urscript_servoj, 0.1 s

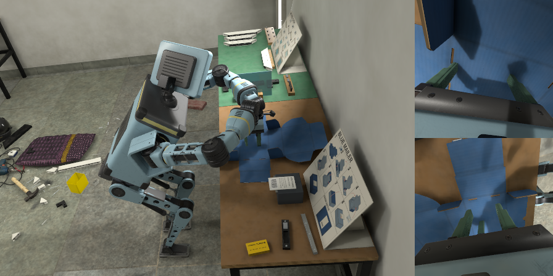R joints 146 29 -96 93 -74 93 -26, 548 -124 119, 1 0 -100, -100 1 -1, 51. L joints 139 13 -105 78 103 -81 62, 585 41 15, 1 0 -100, -1 -100 0, 110. Torso joints 231. Base. Camera 488 -1554 1326, -9 78 -63, 99 1 -12
servoj([2.5495, 0.4999, -1.6686, 1.6147, -1.2923, 1.6165, -0.4506]) # right
rq_move(137) # right
servoj([2.4204, 0.2272, -1.8256, 1.3667, 1.7983, -1.4050, 1.0836]) # left
rq_move(1) # left
set_torso([0.231])
set_base([0.000, 0.000, 0.0000])

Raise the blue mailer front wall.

servoj([2.5712, 0.5688, -1.6621, 1.8302, -1.2608, 1.5914, -0.3064]) # right
rq_move(184) # right
servoj([2.3975, 0.2253, -1.8381, 1.3621, 1.7847, -1.3807, 1.0876]) # left
set_base([0.000, 0.000, -0.0001])
